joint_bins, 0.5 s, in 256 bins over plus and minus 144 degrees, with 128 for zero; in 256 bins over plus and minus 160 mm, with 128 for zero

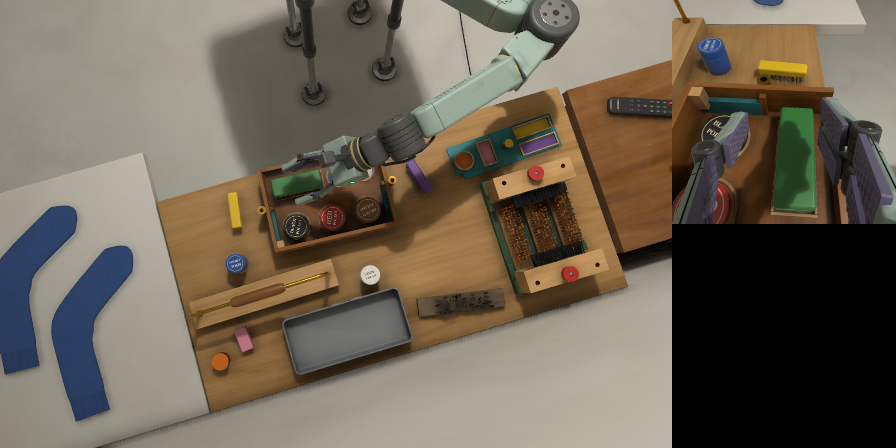R joints -45 92 83 121 65 42 24, 609 -316 901, -4 -82 -57, -100 6 -1, 60. Torso joints 570. Base. Camera 817 -311 1923, -10 4 -99, 34 94 0

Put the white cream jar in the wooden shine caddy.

126 142 134 127 153 119 86 132 129 128 128 128
